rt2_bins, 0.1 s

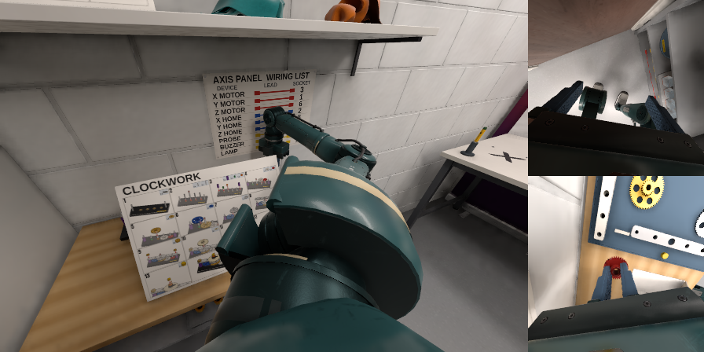R 213 -692 915, -1 0 -100, -93 37 0, 16. L 291 112 665, 10 -6 -99, 13 -99 7, 110. Base. Head -72 34. Camera 56 -84 1311, 25 -79 -57, -95 -31 0

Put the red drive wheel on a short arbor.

0 144 138 133 128 128 122 255 128 128 128 128 128 128 0 128 128 128 128 128
